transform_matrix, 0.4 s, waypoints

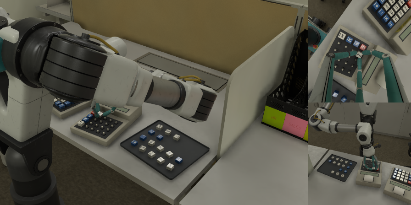R 414 156 50, -2 27 -96, 99 12 1, 20, tips 0 -16 199, 14 8 200, -14 8 199. Camera -344 -670 821, 67 50 -55, 61 -79 1
matrix: -0.118 0.993 -0.020 0.414 0.956 0.119 0.268 0.156 0.268 0.012 -0.963 0.050; gripper: 0.020; thumb: 0.000 -0.016 0.199; index: 0.014 0.008 0.200; middle: -0.014 0.008 0.199

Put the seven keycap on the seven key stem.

matrix: -0.118 0.993 -0.020 0.414 0.956 0.119 0.268 0.156 0.268 0.013 -0.963 0.050; gripper: 0.017; thumb: 0.000 -0.015 0.199; index: 0.013 0.008 0.200; middle: -0.013 0.007 0.200
